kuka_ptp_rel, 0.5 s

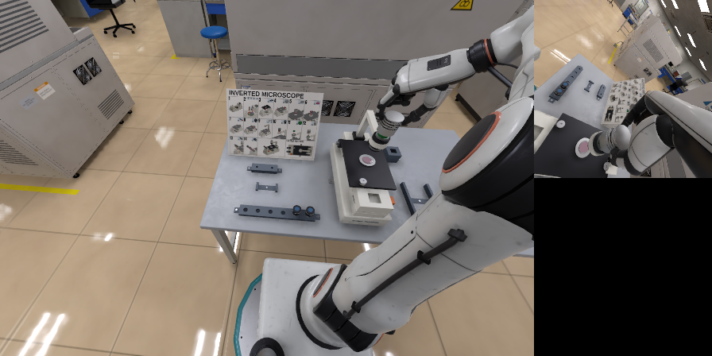R joints 36 9 84 4 110 -151, 543 -177 1070, 22 -6 -97, 26 97 0, 29, tips 21 32 176, 21 100 178, 9 64 89, -14 60 80, -31 59 72. Torso joints 377. Base. Camera 15 162 1435, 59 5 -80, 9 -100 0

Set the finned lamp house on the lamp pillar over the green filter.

PTP_REL {A1 0.01, A2 0.13, A3 1.21, A4 0.73, A5 -1.46, A6 -0.13}
GRIP(13.3)
